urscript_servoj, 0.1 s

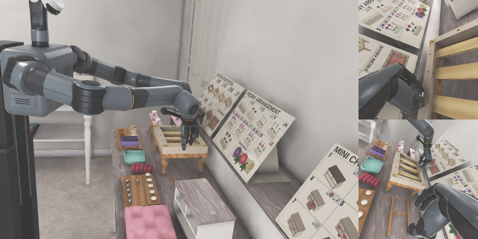R joints 76 42 -71 78 105 -54 -34, 649 -20 254, 0 0 -100, 23 97 0, 42, tips 17 17 124, 26 76 124, 6 76 125, -13 40 66. L joints 38 59 -34 71 78 -53 -30, 675 425 171, 3 12 -99, -83 55 4, 2, tips 18 -33 123, 25 -59 125, 6 -45 64, -14 -43 57. Torso joints 744. Base. Camera 677 -1238 759, -5 95 -32, 99 8 8
servoj([1.3219, 0.7395, -1.2475, 1.3632, 1.8402, -0.9400, -0.5900]) # right
rq_move(144) # right
set_thumb([0.017, 0.017, 0.124]) # right
set_index([0.026, 0.076, 0.124]) # right
set_middle([0.006, 0.076, 0.125]) # right
set_ring([-0.013, 0.040, 0.066]) # right
servoj([0.6612, 1.0287, -0.5968, 1.2337, 1.3638, -0.9315, -0.5162]) # left
rq_move(249) # left
set_thumb([0.018, -0.033, 0.123]) # left
set_index([0.025, -0.059, 0.125]) # left
set_middle([0.006, -0.045, 0.064]) # left
set_ring([-0.014, -0.043, 0.057]) # left
set_torso([0.744])
set_base([0.000, 0.000, 0.0000])

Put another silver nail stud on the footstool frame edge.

rq_move(143) # right
set_middle([0.006, 0.075, 0.125]) # right
set_ring([-0.013, 0.041, 0.066]) # right
servoj([0.6591, 1.0279, -0.5967, 1.2322, 1.3638, -0.9292, -0.5189]) # left
rq_move(255) # left
set_thumb([0.020, -0.042, 0.120]) # left
set_index([0.024, -0.049, 0.121]) # left
set_base([0.000, 0.000, -0.0001])
